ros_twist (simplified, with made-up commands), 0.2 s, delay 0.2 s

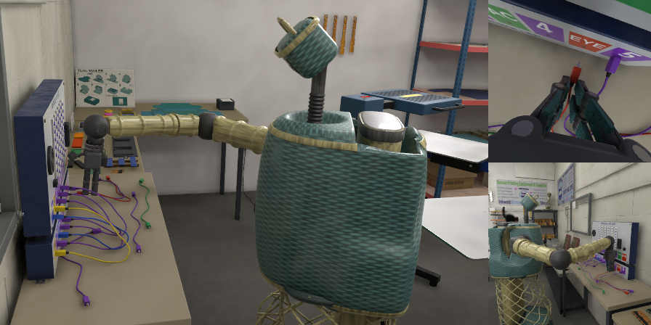R 816 -167 60, 11 5 -99, 41 -91 0, 12. Base. Camera 46 1353 694, 14 -94 -30, -99 -16 5

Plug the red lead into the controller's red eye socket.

twist: {linear: {x: 0.015, y: 0.006, z: 0.000}, angular: {x: 0.00, y: 0.00, z: 0.02}}
gripper: {position: 0.000}
cmd_vel: {linear: {x: 0.000, y: 0.000}, angular: {z: 0.00}}
